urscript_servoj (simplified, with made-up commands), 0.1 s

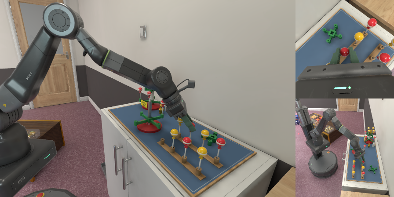R joints -14 48 67 -22 31 34, 794 80 95, 60 -5 -80, -7 -100 0, 25. Torso joints 351. Base. Camera 679 -455 378, -10 94 -32, 99 11 2
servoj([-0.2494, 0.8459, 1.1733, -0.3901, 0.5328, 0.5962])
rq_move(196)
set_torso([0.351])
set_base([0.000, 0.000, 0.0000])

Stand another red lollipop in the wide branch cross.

servoj([-0.2493, 0.8402, 1.1704, -0.3848, 0.5407, 0.5898])
rq_move(205)
